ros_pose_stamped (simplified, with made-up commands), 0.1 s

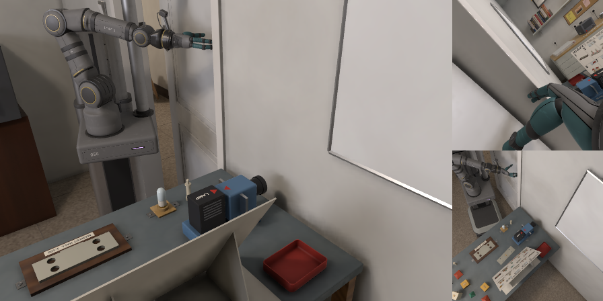R 216 390 432, -14 99 -7, 99 13 -11, 81, tips 13 -10 103, 18 89 104, 3 90 105. Base. Camera 1484 105 700, -85 23 -47, 27 96 -3
pose: {position: {x: 0.2156, y: 0.3900, z: 0.4323}, orientation: {x: -0.509, y: -0.525, z: -0.419, w: 0.538}}
gripper: {position: 0.0806}
thumb: {thumb_x: 0.0126, thumb_y: -0.0103, thumb_z: 0.1033}
index: {index_x: 0.0178, index_y: 0.0890, index_z: 0.1043}
middle: {middle_x: 0.0034, middle_y: 0.0896, middle_z: 0.1053}
base: {forward: 0.0000, left: 0.0000, turn_left: 0.000}

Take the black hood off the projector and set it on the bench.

pose: {position: {x: 0.2151, y: 0.3896, z: 0.4319}, orientation: {x: -0.509, y: -0.525, z: -0.419, w: 0.538}}
